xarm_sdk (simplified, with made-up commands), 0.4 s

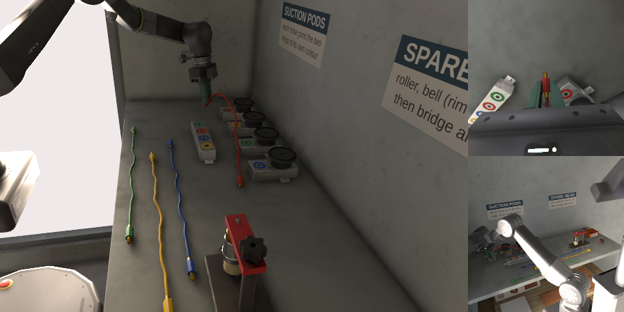R 700 298 71, 13 -12 -98, 68 74 0, 14. Base. Camera 497 -794 483, 24 83 -50, 97 -25 6
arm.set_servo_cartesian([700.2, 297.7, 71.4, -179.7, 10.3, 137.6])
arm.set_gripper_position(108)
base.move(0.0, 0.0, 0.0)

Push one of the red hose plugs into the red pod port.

arm.set_servo_cartesian([720.2, 297.5, 77.8, -180.0, 23.3, 148.7])
arm.set_gripper_position(3)
base.move(-0.2, 0.0, 0.0)
